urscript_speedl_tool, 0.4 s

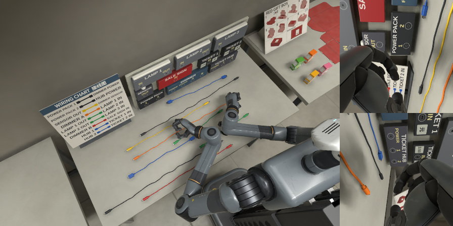R 388 1197 650, 67 62 40, -33 -23 91, 10, tips 18 28 107, 26 65 109, 6 44 75, -13 40 67. L 25 1172 450, -77 61 -19, 39 22 -89, 10, tips 18 -27 107, 26 -65 109, 6 -44 75, -13 -40 67. Base. Camera 1279, 0 90 43, 100 0 0

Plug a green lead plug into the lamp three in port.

speedl(in_tool([-0.001, -0.001, 0.001, 0.00, 0.00, 0.00]), a=5) # right
rq_move(229) # right
set_thumb([0.000, 0.000, 0.000]) # right
set_index([0.000, 0.000, 0.000]) # right
set_middle([0.000, 0.000, 0.000]) # right
set_ring([0.000, 0.000, 0.000]) # right
speedl(in_tool([0.002, -0.001, -0.001, 0.00, 0.00, 0.00]), a=5) # left
rq_move(227) # left
set_thumb([0.000, 0.000, 0.000]) # left
set_index([0.000, 0.000, 0.000]) # left
set_middle([0.000, 0.000, 0.000]) # left
set_ring([0.000, 0.000, 0.000]) # left
set_base([-0.012, -0.001, 0.360])
